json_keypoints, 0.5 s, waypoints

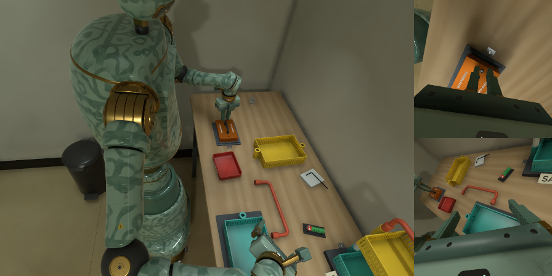R 449 -417 176, 42 68 -61, 68 -68 -29, 110. L 355 231 58, -1 -2 -100, 91 42 -1, 17. Base. Camera 204 -670 861, 5 68 -73, 100 -1 7
{"right": {"points": [398.7, -498.0, 249.2, 404.7, -372.7, 195.4, 492.6, -460.7, 157.5]}, "left": {"points": [356.0, 232.9, 177.5, 371.8, 238.8, 57.3, 338.3, 223.2, 57.8]}, "base": [0.0, 0.0, 0.000]}

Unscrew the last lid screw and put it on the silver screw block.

{"right": {"points": [398.9, -497.8, 249.4, 404.9, -372.5, 195.5, 492.8, -460.5, 157.7]}, "left": {"points": [355.5, 233.7, 177.2, 368.9, 219.6, 57.3, 340.7, 243.6, 57.1]}, "base": [0.0, 0.1, 0.000]}
